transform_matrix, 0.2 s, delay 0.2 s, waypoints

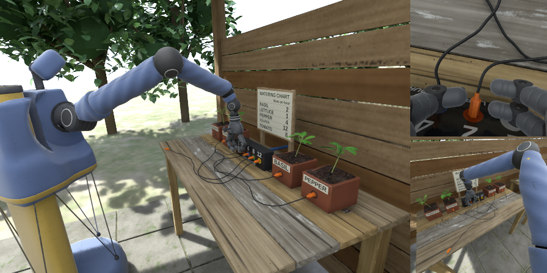R 534 -900 52, -5 -7 -100, 60 80 -9, 27, tips 0 -26 159, 15 23 160, -15 23 160. Base. Camera -627 -1304 524, 85 44 -29, 44 -89 -7
matrix: -0.802 0.595 -0.052 0.534 0.598 0.799 -0.071 -0.900 -0.001 -0.089 -0.996 0.052; gripper: 0.027; thumb: 0.000 -0.026 0.159; index: 0.015 0.023 0.160; middle: -0.015 0.023 0.160
base: 0.000 0.000 0.000

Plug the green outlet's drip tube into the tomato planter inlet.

matrix: -0.849 0.527 -0.043 0.499 0.529 0.845 -0.077 -0.860 -0.004 -0.088 -0.996 0.088; gripper: 0.026; thumb: 0.000 -0.024 0.159; index: 0.015 0.024 0.160; middle: -0.015 0.024 0.160
base: 0.000 0.000 0.001
